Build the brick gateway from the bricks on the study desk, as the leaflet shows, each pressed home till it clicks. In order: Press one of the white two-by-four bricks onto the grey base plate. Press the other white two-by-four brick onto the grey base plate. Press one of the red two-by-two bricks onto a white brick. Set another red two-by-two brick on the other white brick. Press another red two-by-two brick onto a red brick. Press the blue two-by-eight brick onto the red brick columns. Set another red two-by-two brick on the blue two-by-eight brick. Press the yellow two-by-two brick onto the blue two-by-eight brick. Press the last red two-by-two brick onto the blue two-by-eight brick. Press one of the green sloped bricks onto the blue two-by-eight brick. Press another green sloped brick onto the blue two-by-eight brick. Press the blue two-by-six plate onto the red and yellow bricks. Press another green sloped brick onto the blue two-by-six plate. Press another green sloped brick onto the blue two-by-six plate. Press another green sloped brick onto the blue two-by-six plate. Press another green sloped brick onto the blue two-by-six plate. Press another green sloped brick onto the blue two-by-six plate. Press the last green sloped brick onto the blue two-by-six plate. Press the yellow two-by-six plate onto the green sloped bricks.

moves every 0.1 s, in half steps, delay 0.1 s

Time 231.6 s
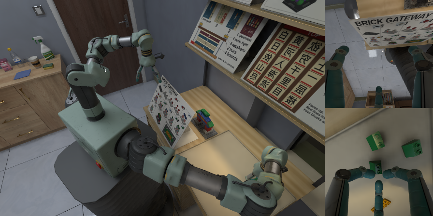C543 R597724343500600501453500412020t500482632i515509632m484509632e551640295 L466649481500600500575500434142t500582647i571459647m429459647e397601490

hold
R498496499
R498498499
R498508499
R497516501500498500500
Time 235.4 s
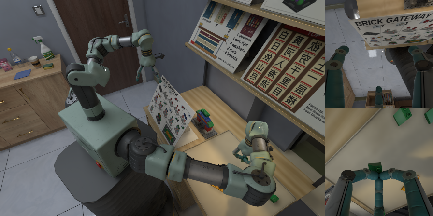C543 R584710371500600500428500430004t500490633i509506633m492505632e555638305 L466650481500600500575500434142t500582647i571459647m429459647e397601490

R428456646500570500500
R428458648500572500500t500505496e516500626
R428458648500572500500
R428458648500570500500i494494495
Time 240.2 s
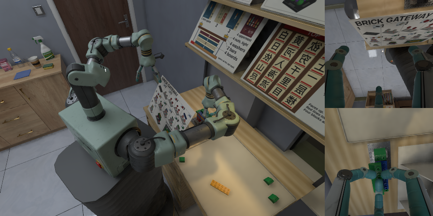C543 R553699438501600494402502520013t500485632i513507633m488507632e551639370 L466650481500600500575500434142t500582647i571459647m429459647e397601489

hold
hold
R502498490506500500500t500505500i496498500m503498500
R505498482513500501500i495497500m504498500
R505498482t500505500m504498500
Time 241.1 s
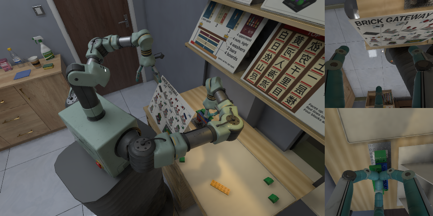C543 R554699435500600500402500520001t500492633i507504633m493504633e553641365 L466649481500600500575500434142t500582647i571459647m429459647e397601490

R498518499t500510493i487493490m513493490
R496520499t500517486i479488479m521488479
R497520497t500521481i474485471m525485472
Rt500520483
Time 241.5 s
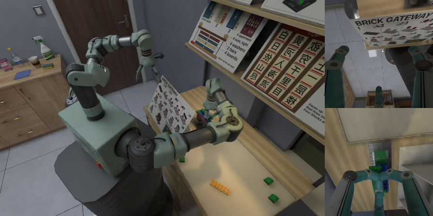C543 R554701436500600500402500520000t500494632i506504632m495504632e553642365 L466649481500600500575500434142t500582647i571459647m429459647e397601489

R499514497i475486473m524486474
hold
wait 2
R497500497t500516486i478487477m522487477
R500486496t500505493i489493489m510493489
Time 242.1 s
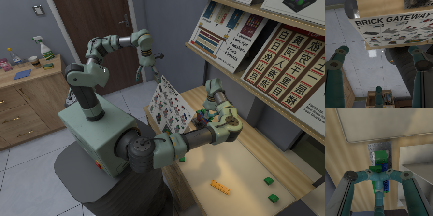C543 R554701436500600501402500520000t500495632i505504632m495504632e552642365 L466649481500600500575500434142t500582647i571459647m429459647e397601490

R506480485500498500500t500492500i504502499m496502499
R517478468500492500500t500488502i510506501m490506501
R534490440500482500500t500490502
R551506413500468500500
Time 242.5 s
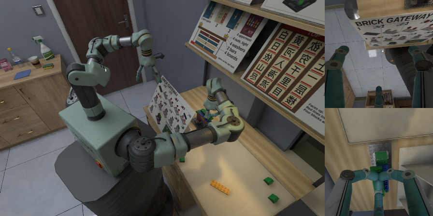C543 R555699434500600500402500519005t500488631i509505631m491505631e553641363 L466650481500600499575500434142t500582647i571459647m429459647e397601489

R566520390500454500500
R576528375500442500500
R580530370500432500500
R581530368500424500500
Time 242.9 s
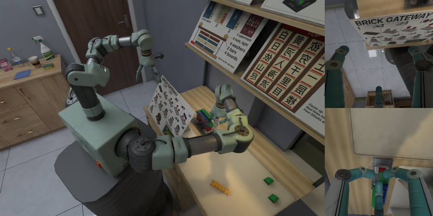C543 R565701419500600500400500497019t500482633i515509633m485509633e557640348 L466649481500600500575500434142t500582647i571459647m429459647e397601489

R582532367500418500500
R582530367500414500500
R582530367500412500500
R581530368500410500500
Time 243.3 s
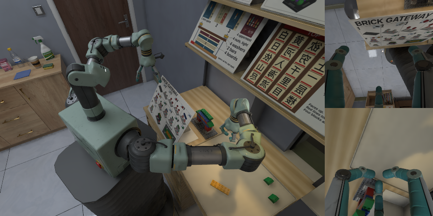C543 R578707397500600500411500455020t500482633i515509633m485509633e559639329 L466649481500600500575500434142t500582647i571459647m429459647e397601489

R582530367500410500500
R581530368501412498500
R582530367501416498500
R581530368501420498500
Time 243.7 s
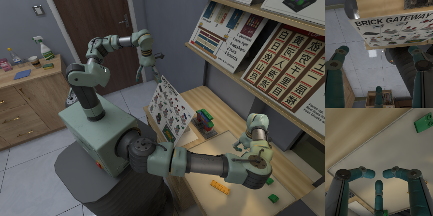C543 R592712376499600500443500418020t500482633i515509633m485509633e558639316 L466649481500600500575500434142t500582647i571459647m429459647e397601489

R578528371499428497500
R575526379499438497500
R565524392498450499500
R555522408500462500500
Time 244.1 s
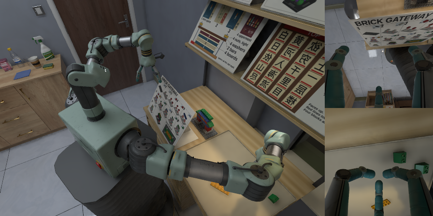C543 R605718355500600500481500402020t500482633i515509633m485509633e556639308 L466649480500600500575500434142t500582647i571459647m429459647e397601490

R538526435500476500500
R521530461
R507524483
R500512494
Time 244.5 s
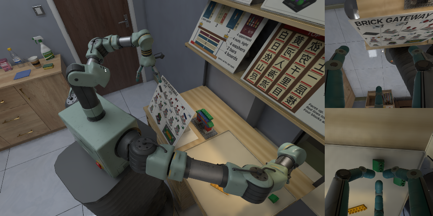C543 R613722343499600500498500400020t500482633i515509633m485509633e555642308 L466649481500600500575500434142t500582647i571459647m429459647e397601490

hold
hold
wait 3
R495496502
R495494502
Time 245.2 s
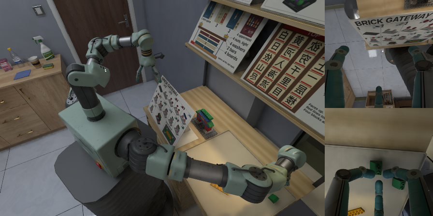C543 R614724342500600500498500400020t500482633i515509633m485509633e555643308 L466649481500600500575500434142t500582647i571459647m429459647e397601490

hold
hold
hold
R496508499500498500500
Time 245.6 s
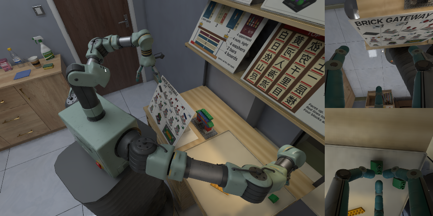C543 R613724343500600500498500400020t500482633i515509633m485509633e555642308 L466649481500600500575500434142t500582647i571459647m429459647e397601490

R496520499
R496520499
hold
hold
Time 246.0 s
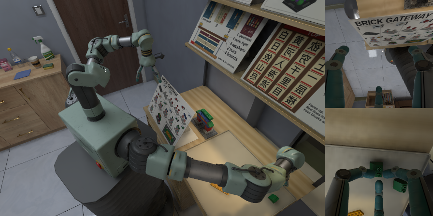C543 R613727342500600500499500400020t500482633i515509633m485509633e555644309 L466649481500600500575500434142t500582647i571459647m429459647e397601490

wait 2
Rt500506500i495497500m504497500
hold
Rt500505500m504497500
Rt500505500i495497500m505498500
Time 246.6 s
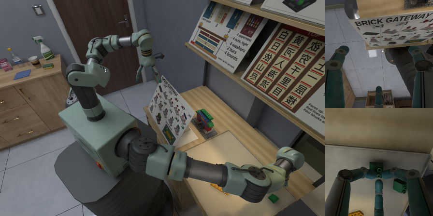C543 R613727342500600500499500400012t500487633i512507633m487507633e555644309 L466649481500600500575500434142t500582647i571459647m429459647e397601490

Rt500504500i495497500m505498500
Rt500505500i495497500m505498500
Rt500499500i500499499m504497500
Rt500502498i497497497m502498498
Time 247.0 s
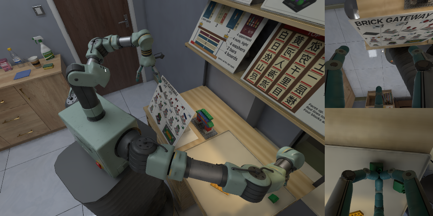C543 R614727342500600500499500400004t500491633i509506634m492505633e555644309 L466649481500600500575500434142t500582647i571459647m429459647e397601490

Rt500504496i494496494m504497495
Ri494497496m504498496
Ri493496496
Rt500505497i493496496m506497496
R496488499i492495495m506496495
R496472499
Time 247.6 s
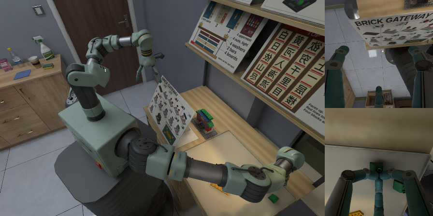C543 R613727342500600500499500400004t500490633i509505633m492505633e555644309 L466649481500600500575500434142t500582647i571459647m429459647e397601490

R493450508501498498500
R484432519501496498500t500504497i495496496m505498496
R465428546500488500500
R443436581500478500500
